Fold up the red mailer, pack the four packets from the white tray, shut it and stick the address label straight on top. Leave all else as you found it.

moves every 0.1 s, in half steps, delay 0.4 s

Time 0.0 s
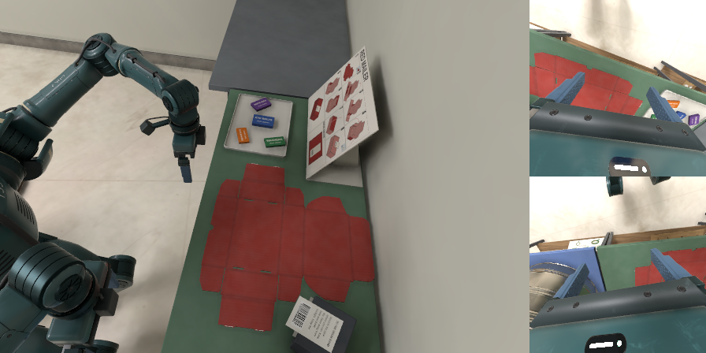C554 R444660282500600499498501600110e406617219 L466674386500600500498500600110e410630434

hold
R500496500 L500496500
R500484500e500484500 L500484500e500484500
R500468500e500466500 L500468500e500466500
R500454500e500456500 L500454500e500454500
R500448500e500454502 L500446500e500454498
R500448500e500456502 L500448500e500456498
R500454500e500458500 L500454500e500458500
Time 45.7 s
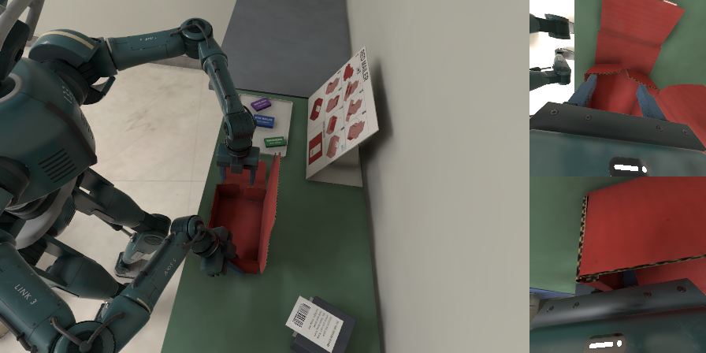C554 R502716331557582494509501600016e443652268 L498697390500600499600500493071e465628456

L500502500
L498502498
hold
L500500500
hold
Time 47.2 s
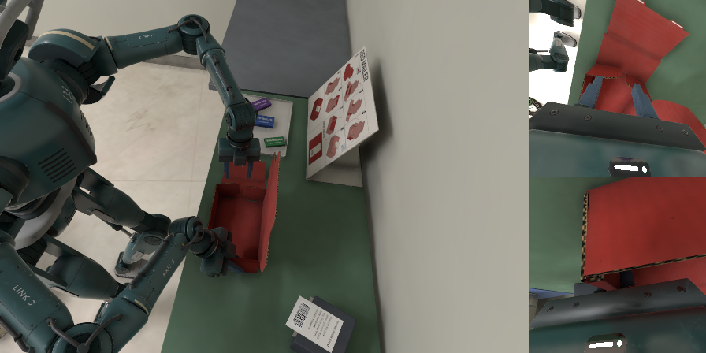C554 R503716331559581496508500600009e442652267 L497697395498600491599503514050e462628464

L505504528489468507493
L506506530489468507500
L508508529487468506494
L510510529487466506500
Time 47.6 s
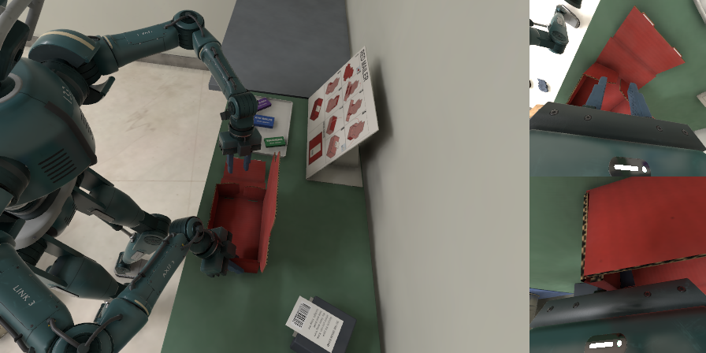C554 R503716331559581496508500600009e442652267 L497697400497598480592510537037e457630472

L512512531487466508495e475506529
L514514531487468508500
L516516532487468506495
L516520534489468505500
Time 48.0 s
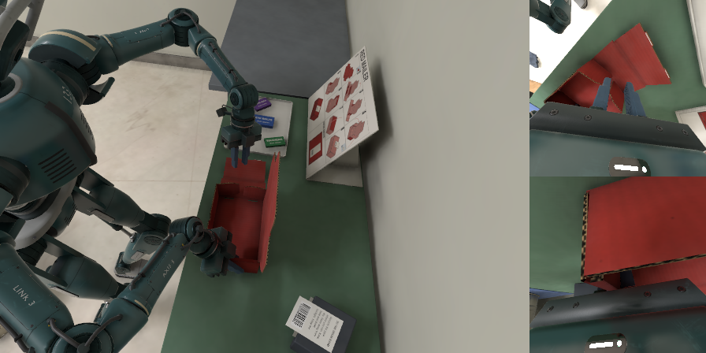C554 R503716331559581496508500600009e442652267 L498698406498596471580519556023e451633479

L518522534489468505496
L521524536487468508500
L523526537487466508500
L523528537487466506500
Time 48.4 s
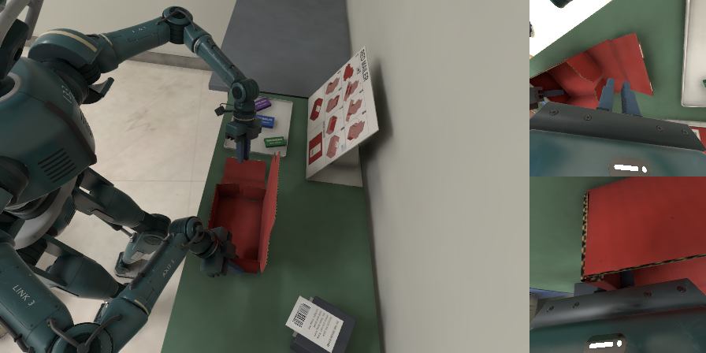C554 R503716331559581496508500600009e442652267 L501701413502592461563529572013e446635484

L523526535489468505491
L522528534489470505500
L520530528489472505500
L512538513492482503500
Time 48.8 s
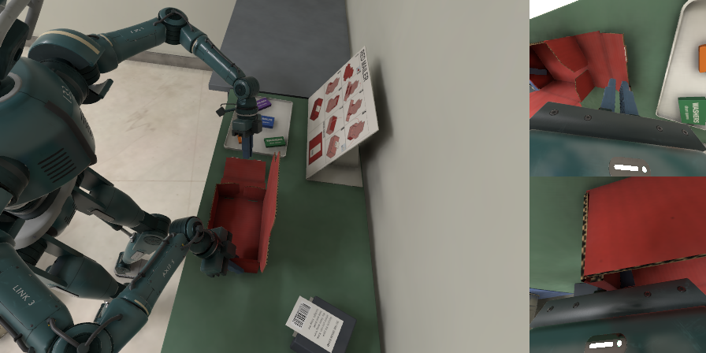C554 R503716331559581496508500600009e442652267 L505706421508588454543539582009e441638488

L506542497e507510493
L501532492500498500500
hold
hold
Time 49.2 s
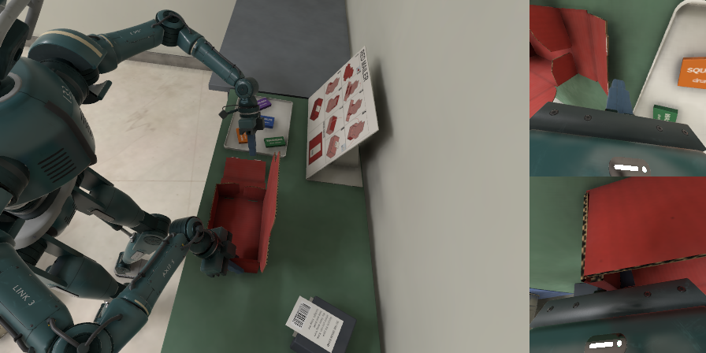C554 R503716331559581496508500600009e442652267 L509712428516585449522547585000e438641490

hold
hold
hold
hold
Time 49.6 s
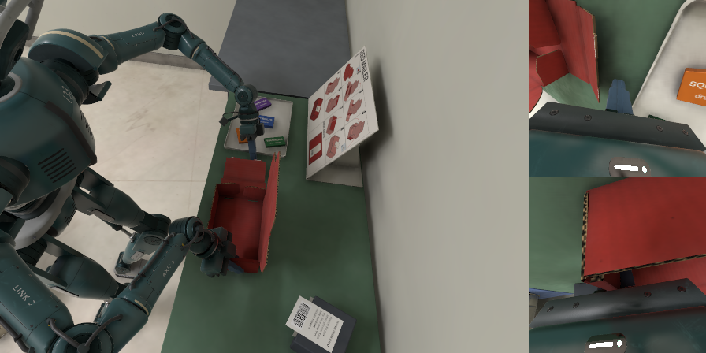C554 R503716331559581496508500600009e442652267 L510717427517584448519549585000e439643489

hold
L502500500
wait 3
L494500487
L491498473
L492486469
L497474472500502498500
L499464474499502492500
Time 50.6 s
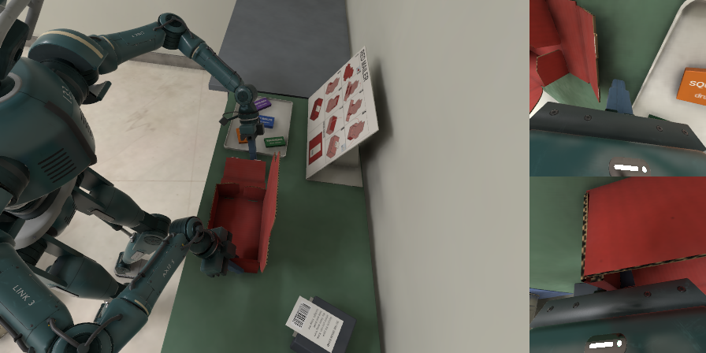C554 R503716331559581496508500600009e442652267 L510717427517584449519548585000e439643489

L499458472498500486517
L501456472498500482500
L502460469497500478531
L504464463497500476500
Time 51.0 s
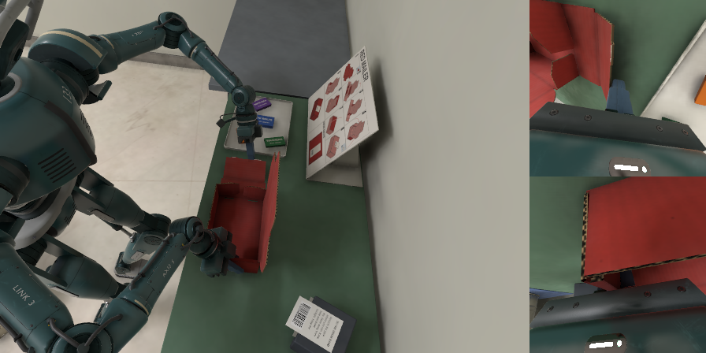C554 R503716331559581496508500600009e442652267 L508713421518584448520548585000e440641489

L503468459497500476529e498488502
L503474457497500476500e502488500
L503478455497500478524e507496495
L502484451498502482500e517498488
